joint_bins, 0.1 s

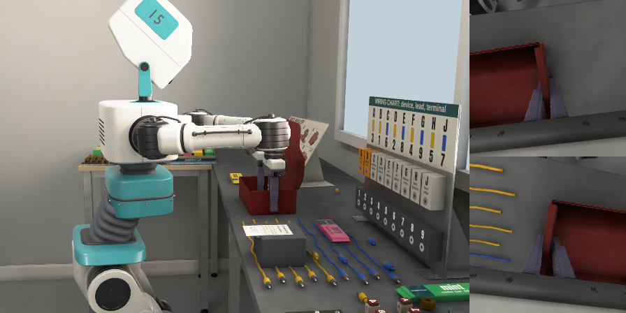R joints 94 30 -96 97 -87 86 -100, 464 -110 26, 0 0 -100, 22 98 0, 17. L joints 87 25 -87 83 -94 92 -135, 517 115 17, 1 1 -100, 22 98 1, 9. Torso joints 311. Base. Camera -186 -1462 444, 35 92 -16, 94 -35 1

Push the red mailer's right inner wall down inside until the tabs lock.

128 127 128 127 128 128 128 18 128 128 128 128 128 128 128 0 128 128 128 128
